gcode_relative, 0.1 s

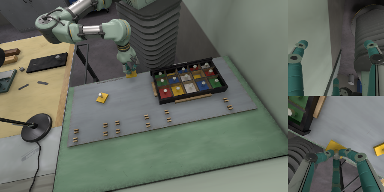R 293 -372 122, -1 0 -100, -47 -88 0, 15, tips 0 -14 146, 14 8 147, -14 9 146. L 264 158 353, -11 39 -91, 4 -92 -39, 142, tips 0 82 147, 71 -41 147, -71 -41 147. Base. Camera 779 -590 679, -46 26 -85, 63 77 -11

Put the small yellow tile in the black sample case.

T1 G91 G1 X14.0 Y20.0 Z0.7 A0.0 B0.0 C0.0 S0.1
